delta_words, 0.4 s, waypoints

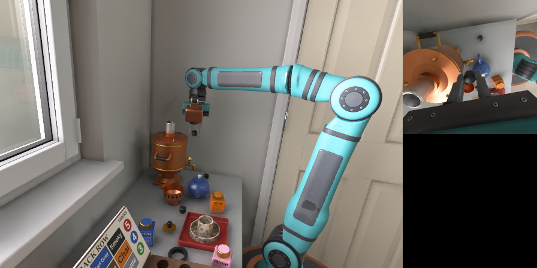R -5 300 991, 1 100 0, 100 -1 -8, 25. Camera 558, 2 30 95, 100 -8 0

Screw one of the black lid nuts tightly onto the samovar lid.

R left 62 up 26 away 52 cw 13 close 24
